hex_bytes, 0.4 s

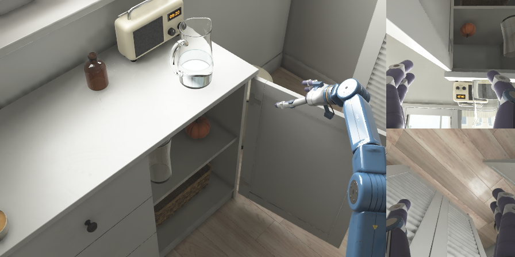R 853 1277 1018, 0 100 0, -100 0 0, 126, tips 0 -75 146, 12 74 147, -12 74 147. L 323 1069 1116, -54 59 60, -75 -1 -66, 118, tips 0 68 145, 12 -67 147, -12 -67 147. Camera 1879, 0 74 67, 100 0 0

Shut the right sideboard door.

800800800800800800000800800800800800800800800800A017217E980495497C0EC800800800800800800800800800
